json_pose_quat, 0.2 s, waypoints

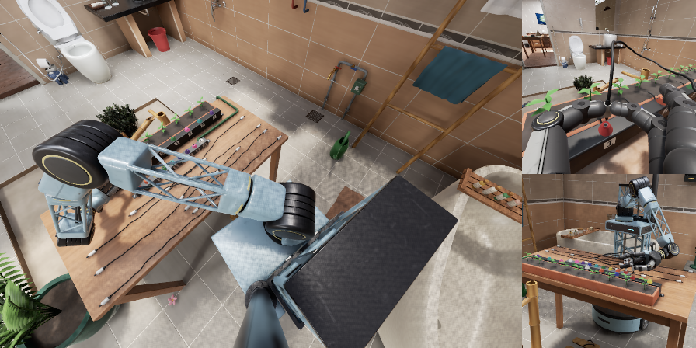R 748 525 124, 93 -32 -19, -33 -94 0, 5, tips 0 -17 158, 30 94 177, 0 11 161, -30 94 177. Base. Camera -8 163 829, 39 -30 -87, -61 -79 0
{"arm": {"position": [0.748, 0.525, 0.124], "rotation": [0.105, 0.759, -0.129, 0.629], "gripper": 0.005, "thumb": [0.000, -0.017, 0.158], "index": [0.030, 0.094, 0.177], "middle": [0.000, 0.011, 0.161], "ring": [-0.030, 0.094, 0.177]}, "base": [0.000, 0.000, 0.000]}

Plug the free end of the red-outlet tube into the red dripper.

{"arm": {"position": [0.747, 0.527, 0.115], "rotation": [0.106, 0.761, -0.128, 0.627], "gripper": 0.000, "thumb": [0.000, -0.005, 0.150], "middle": [0.000, -0.009, 0.148]}}
